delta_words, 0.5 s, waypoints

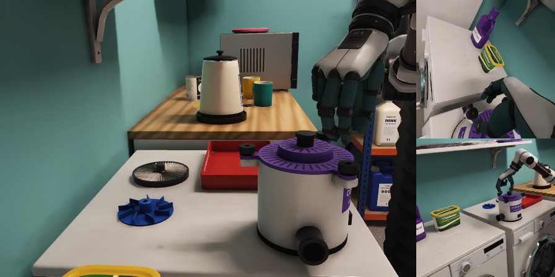R 199 137 494, 1 100 -1, -77 0 -63, 40, tips 15 19 124, 24 74 125, 6 75 125, -10 40 66, -21 39 59. Base. Camera 354, -1 28 96, 100 3 0

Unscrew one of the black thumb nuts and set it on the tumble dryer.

R right 1 down 43 tipaway 0t500501500i500500500m500500500r500500500l500500500 B500500500
